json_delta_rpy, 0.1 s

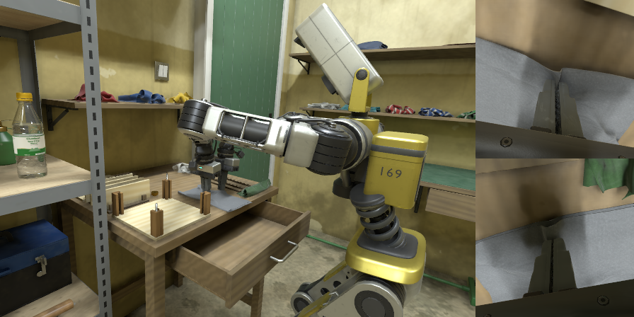R 509 -2 836, 0 12 -99, -100 -5 -1, 1. L 506 87 835, 0 -12 -99, 100 4 -1, 2. Base. Camera -130 791 1182, 57 -79 -22, -80 -59 6

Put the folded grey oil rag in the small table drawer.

{"right": {"position": {"x": 0.0, "y": -0.1, "z": 0.4}, "rotation": {"roll": 0.4, "pitch": 0.2, "yaw": 0.0}, "grip": 0.37}, "left": {"grip": 0.05}}
